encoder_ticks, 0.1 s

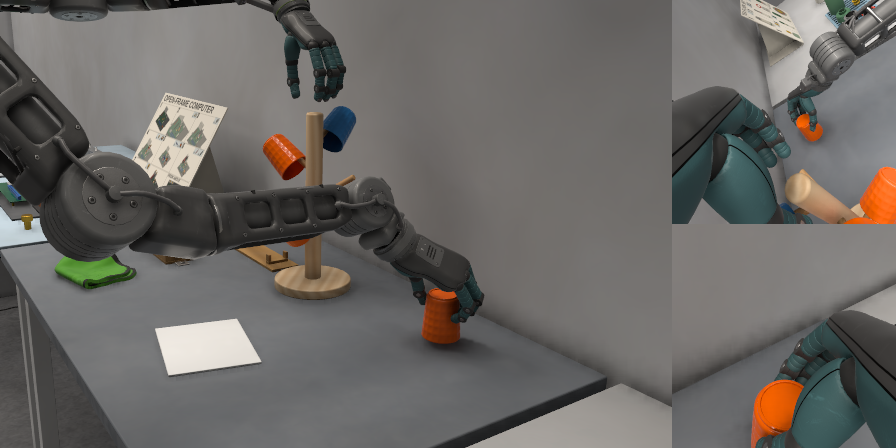R joints 28 23 -17 64 2 -46 80, 708 -377 867, 41 29 -86, 57 -82 0, 43, tips 15 14 124, 21 70 125, 4 74 125, -13 67 121. L joints 87 4 -77 43 107 -69 -50, 659 -60 1153, 1 -2 -100, -10 99 -2, 53, tips 15 -13 124, 21 -81 126, 4 -81 126, -12 -82 121. Torso joints 454. Base. Camera 7 -1094 1262, 55 79 -27, 82 -56 2
2365,2307,1853,2772,2075,1520,2961,43,15,14,124,21,70,125,4,74,125,-13,67,121,3034,2094,1168,2538,3260,1259,1480,53,15,-13,124,21,-81,126,4,-81,126,-12,-82,121,454,0,0,2048

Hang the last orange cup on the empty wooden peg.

2364,2323,1859,2826,2093,1471,2950,28,16,38,120,20,55,121,4,68,124,-13,65,121,3024,2232,1152,2764,3225,1333,1636,53,15,-12,124,21,-81,126,4,-82,126,-12,-81,121,453,0,0,2048
